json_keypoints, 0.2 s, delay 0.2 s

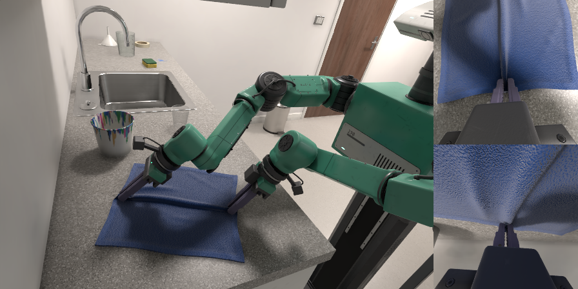R 736 -175 17, 65 -17 -74, 25 97 0, 3. L 478 -60 18, 43 -19 -88, -41 -91 0, 8. Camera 749 336 507, -38 -75 -54, -92 37 12
{"right": {"points": [657.4, -155.4, 106.0, 732.9, -186.7, 17.3, 738.7, -164.1, 17.4]}, "left": {"points": [426.4, -36.4, 123.2, 472.5, -72.4, 17.5, 484.0, -46.7, 17.5]}}

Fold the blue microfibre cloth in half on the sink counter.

{"right": {"points": [658.1, -164.6, 123.2, 726.0, -197.8, 29.3, 733.5, -177.3, 30.0]}, "left": {"points": [436.3, -25.7, 137.5, 476.0, -61.2, 29.1, 489.7, -36.8, 29.7]}}
